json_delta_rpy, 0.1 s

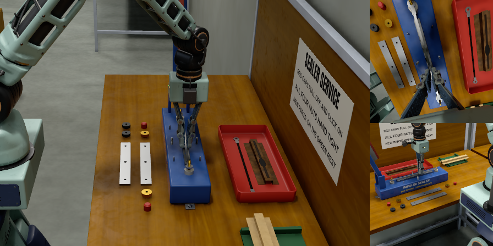R 462 172 95, 0 0 -100, 100 0 0, 5. Base. Camera 324 -1057 806, 9 88 -47, 100 -9 4

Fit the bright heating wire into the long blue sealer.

{"arm": {"position": {"x": 0.0, "y": -0.1, "z": -1.2}, "grip": 0.00}}
